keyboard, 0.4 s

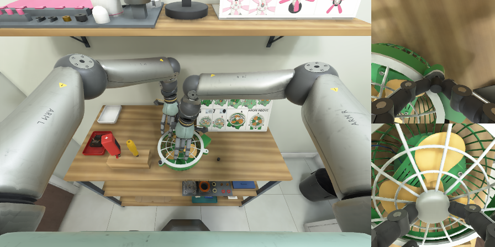R -22 575 362, -16 99 -4, 1 -4 -100, 32, tips 0 -26 144, 23 78 145, 0 24 145, -23 78 145. L -58 578 479, 6 99 -13, 47 9 88, 10, tips 0 18 144, 23 -78 145, 0 -9 146, -23 -84 143. Base. Head 0 50. Camera 696, 0 77 64, 100 0 0

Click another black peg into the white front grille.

R> x15 L> x10 thumb 0 -25 -18 middle 0 31 -33 ring 0 -1 0
